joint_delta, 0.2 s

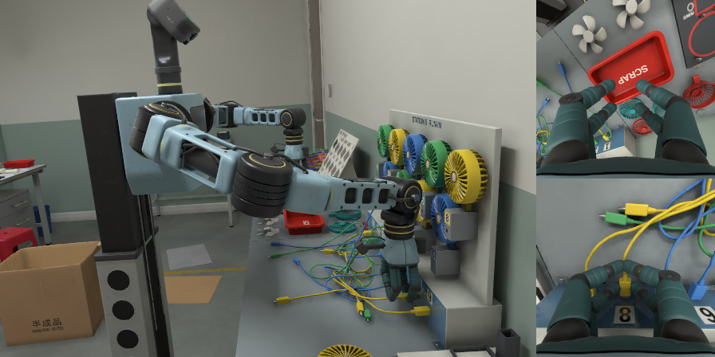R joints 67 41 -81 72 75 -78 -60, 549 -267 843, 0 0 -100, -2 100 0, 0, tips 18 -7 127, 19 2 125, -19 12 129, -19 -14 129. L joints 63 82 -67 126 84 -88 -76, 377 320 964, 0 0 -100, 48 88 0, 26, tips 18 21 131, 19 -21 131, -19 -21 131, -19 21 131. Torso joints 728. Base. Camera 304 -1063 1288, -2 98 -22, 100 0 -7

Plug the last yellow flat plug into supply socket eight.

R505473502452501502479500t500522486i500470474m500458466r500544465 L500495500494499499499500t500500500i500499500m500500500r500500500 B500500500
